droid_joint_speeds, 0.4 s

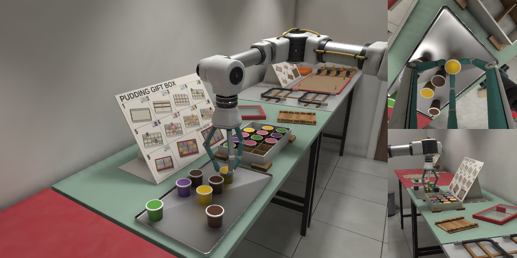R joints 105 23 -99 93 -85 84 62, 530 16 45, 0 0 -100, -99 -13 0, 41, tips 0 -26 200, 24 14 200, -24 14 200. Torso joints 232. Base. Camera 204 710 482, 50 -79 -37, -85 -52 -4

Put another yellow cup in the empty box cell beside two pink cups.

[0.02, 0.00, 0.01, 0.00, 0.02, 0.02, 0.00, 0.86, 0.000, 0.011, -0.007, -0.024, -0.014, -0.010, 0.022, -0.015, -0.009, 0.000, 0.000, 0.000, 0.000]
